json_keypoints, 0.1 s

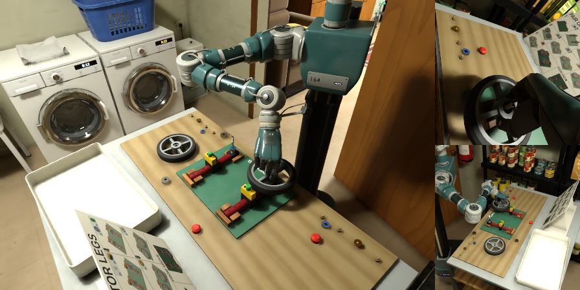R 464 -44 89, 0 0 -100, 94 35 0, 20, tips 15 23 124, 15 70 125, 6 45 63, -10 43 56, -22 41 51. Base. Camera 1060 118 703, -67 -39 -64, -47 88 -5
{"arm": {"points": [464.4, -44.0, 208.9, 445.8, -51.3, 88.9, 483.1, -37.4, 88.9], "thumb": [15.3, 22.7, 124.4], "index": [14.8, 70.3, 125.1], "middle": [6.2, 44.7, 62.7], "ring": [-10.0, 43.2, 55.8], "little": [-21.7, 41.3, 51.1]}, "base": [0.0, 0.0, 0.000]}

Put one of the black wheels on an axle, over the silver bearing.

{"arm": {"points": [464.3, -44.4, 204.2, 452.8, -49.0, 84.2, 475.8, -40.5, 84.2], "thumb": [16.7, 45.9, 118.2], "index": [18.6, 47.6, 118.3], "middle": [6.2, 44.7, 62.6], "ring": [-10.1, 43.5, 55.5], "little": [-21.3, 41.3, 51.1]}, "base": [0.0, -0.1, 0.000]}
